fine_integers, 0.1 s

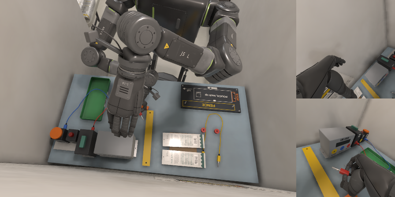R 426 -21 85, 25 24 -94, 70 -72 0, 3, tips 18 34 106, 18 58 108, 7 45 62, -10 42 56, -22 41 51. L 563 13 527, 0 0 -100, -100 0 0, 96, tips 15 12 123, 21 -106 124, 4 -106 125, -13 -107 122, -28 -104 102. Base. Camera 682 132 971, -37 -14 -92, -34 94 -1
42555,-2150,8501,-27524,-11138,-4906,309,1773,3358,10610,1826,5815,10794,659,4519,6222,-992,4232,5631,-2156,4148,5112,56251,1319,52658,-22215,22189,-27,9600,1507,1198,12309,2108,-10566,12423,398,-10620,12530,-1253,-10689,12155,-2814,-10438,10221,0,0,0

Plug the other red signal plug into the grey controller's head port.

43947,-5188,8388,-28592,-9037,-4971,0,1816,4213,10214,1987,4910,10225,662,4521,6213,-1040,4184,5678,-2088,4063,5179,56251,1311,52634,-22212,22187,-19,9600,1507,1198,12309,2108,-10566,12423,398,-10620,12530,-1253,-10689,12154,-2814,-10438,10221,17,8,3
